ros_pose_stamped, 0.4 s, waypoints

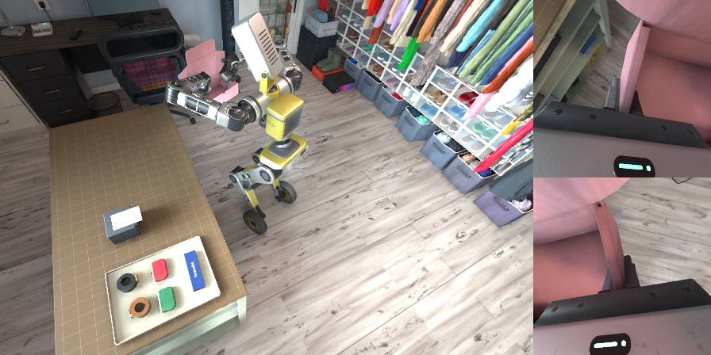R 511 -158 75, 34 1 -94, 4 -100 0, 9. L 499 86 72, 34 1 -94, 4 -100 0, 9. Base. Camera -626 888 1104, 35 -50 -80, -76 -64 6
right_pose: {position: {x: 0.5111, y: -0.1585, z: 0.0748}, orientation: {x: -0.985, y: -0.022, z: -0.171, w: 0.002}}
right_gripper: {position: 0.0095}
left_pose: {position: {x: 0.4990, y: 0.0863, z: 0.0716}, orientation: {x: -0.984, y: -0.022, z: -0.175, w: 0.002}}
left_gripper: {position: 0.0092}
base: {forward: 0.0000, left: 0.0000, turn_left: 0.000}

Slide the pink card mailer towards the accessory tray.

right_pose: {position: {x: 0.5107, y: -0.1573, z: 0.0749}, orientation: {x: -0.985, y: -0.022, z: -0.169, w: 0.004}}
right_gripper: {position: 0.0088}
left_pose: {position: {x: 0.4982, y: 0.0869, z: 0.0716}, orientation: {x: -0.984, y: -0.023, z: -0.177, w: 0.002}}
left_gripper: {position: 0.0072}
base: {forward: -0.1116, left: -0.0099, turn_left: 0.179}
